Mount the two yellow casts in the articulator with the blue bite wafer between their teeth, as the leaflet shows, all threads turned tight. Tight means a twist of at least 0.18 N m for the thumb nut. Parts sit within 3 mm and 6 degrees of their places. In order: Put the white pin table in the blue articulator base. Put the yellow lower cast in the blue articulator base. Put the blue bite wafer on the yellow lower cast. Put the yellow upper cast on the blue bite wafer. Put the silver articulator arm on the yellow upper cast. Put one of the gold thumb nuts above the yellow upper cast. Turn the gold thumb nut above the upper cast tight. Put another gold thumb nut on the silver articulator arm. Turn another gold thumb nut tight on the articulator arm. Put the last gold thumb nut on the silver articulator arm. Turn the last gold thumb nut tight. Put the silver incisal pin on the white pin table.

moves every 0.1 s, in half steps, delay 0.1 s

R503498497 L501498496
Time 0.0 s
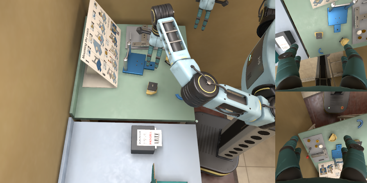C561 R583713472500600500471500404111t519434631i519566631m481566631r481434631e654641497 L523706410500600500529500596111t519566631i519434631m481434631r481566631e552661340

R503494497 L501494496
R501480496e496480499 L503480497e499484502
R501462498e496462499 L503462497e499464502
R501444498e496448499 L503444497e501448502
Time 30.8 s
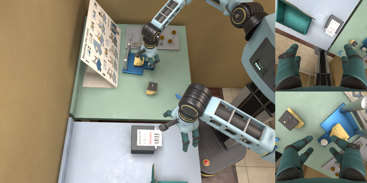C561 R523757431499600501424499565038t519474631i519529632m481528631r481473631e573675483 L539688317500600500456500590111t519566631i519434631m481434631r481566631e607644284

R617508391499374498500t500504500i500494500m500494500r500505500
R617512389499374498500t500503499i500495499m500495499r500504499
R614518393499372498500t500508498i500488497m500488497r500512497
R609524395499370498500t500501500i500498500m500498500r500501500
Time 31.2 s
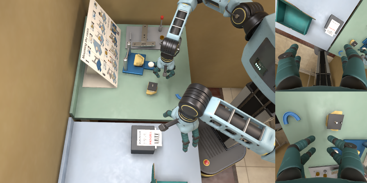C561 R543759412500600500400500494025t519480630i519521631m481521631r481479631e572684480 L539688317500600500456500590111t519566631i519434631m481434631r481566631e607644284

R592534411498376499500
R572544430498392499500t500496501m500504501
R547550456500430500500
R528546475500464500500i500501500
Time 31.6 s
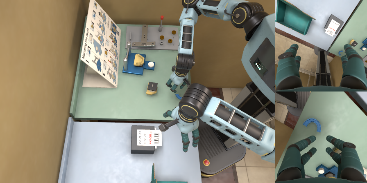C561 R556766399500600500424500435026t519478631i519521631m481521631r481479631e570696473 L539688317500600500456500590111t519566631i519434631m481434631r481566631e607644284

R516532490
hold
hold
hold
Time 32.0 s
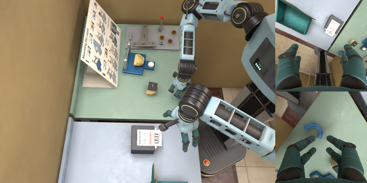C561 R558770398500600500428500431027t519478631i519522631m481522631r481478631e571699472 L539688317500600500456500590111t519566631i519434631m481434631r481566631e607644284

hold
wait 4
R502522501
R502546501
R504558501
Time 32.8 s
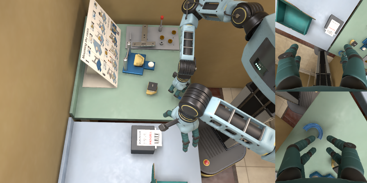C561 R557773398500600500428500431027t519478631i519522631m481522631r481478631e571700471 L539688317500600500456500590111t519566631i519434631m481434631r481566631e607644284

R504552501
R504534501
hold
hold
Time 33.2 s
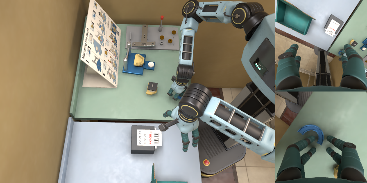C561 R558781398500600500428500431027t519478631i519522631m481522631r481478631e572702470 L539688317500600500456500590111t519566631i519434631m481434631r481566631e607644284

hold
Rt500505500i500495500m500495500r500505500
hold
Ri500495500m500495500r500505500
Rt500505500i500495500m500495500r500505500
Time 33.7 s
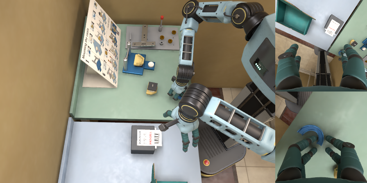C561 R558781398500600500428500431019t519482631i519518631m481518631r481482631e572702470 L539688317500600500456500590111t519566631i519434631m481434631r481566631e607644284

Rt500505500i500495500m500495500r500505500
Ri500495500m500495500r500505500
Rt500505500i500495500m500495500r500505500
Rt500501500i500499500m500495500r500505500
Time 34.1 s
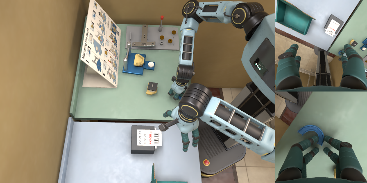C561 R558781398500600500428500431010t519487631i519514632m481513631r481488631e572702470 L539688317500600500456500590111t519566631i519434631m481434631r481566631e607644284

Rt500499500m500495500r500505500
Rt500499500m500495500r500505500
Rm500495500r500505500
Rt500502499i500497499m500499499r500501499
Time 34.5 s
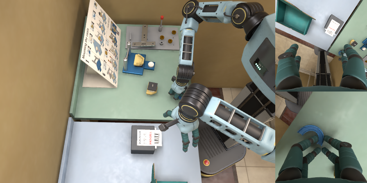C561 R558781398500600500428500431011t519486631i519514632m481507631r481493631e572702470 L539688317500600500456500590111t519566631i519434631m481434631r481566631e607644284

Rt500505498i500492497m500495497r500505497
Rt500508497i500489495m500491495r500509495
R502496499500502500500i500489496m500492496
R502484499500516500500t500506498
R500468500500538500500
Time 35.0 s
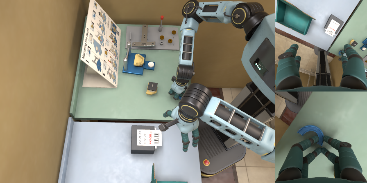C561 R558781398500600500428500431008t519487631i519512631m481506630r481494630e572702470 L539688317500600500456500590111t519566631i519434631m481434631r481566631e607644284

R499456504500572500500r500507497
R494452506500602500500
R491452510500620500500
R483454514500628500500
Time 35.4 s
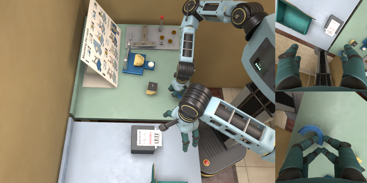C561 R557773399500600500405500470008t519487631i519512631m481506630r481494630e573700472 L539688317500600500456500590111t519566631i519434631m481434631r481566631e607644284

R478458518502632501500e510494514
R472460523502632501500e512494514
R466464529500632500500
R460468534500632500500
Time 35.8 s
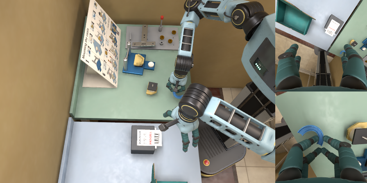C561 R553767402500600500407500537008t519487631i519512631m481506630r481494630e574699474 L539688317500600500456500590111t519566631i519434631m481434631r481566631e607644284

R453470538500632500500
R447474543502632501500
R440476547502632501500
R437480550502632501500
